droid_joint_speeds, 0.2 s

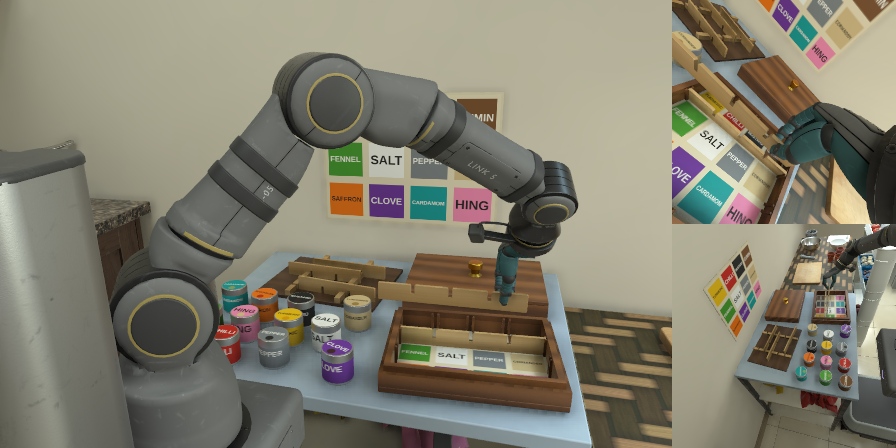R joints 57 34 3 87 41 52 -83, 420 -337 116, -3 8 -100, 99 11 -2, 0, tips 13 33 104, 18 46 104, 3 45 102. Torso joints 516. Base. Camera -365 -323 478, 91 29 -30, 29 -95 -3

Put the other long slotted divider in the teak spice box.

[0.25, 0.27, -0.05, -0.22, -0.01, 0.21, -0.27, 1.00, 0.000, 0.000, 0.000, 0.000, 0.000, 0.000, 0.000, 0.000, 0.000, 0.000, 0.000, 0.000, 0.00]
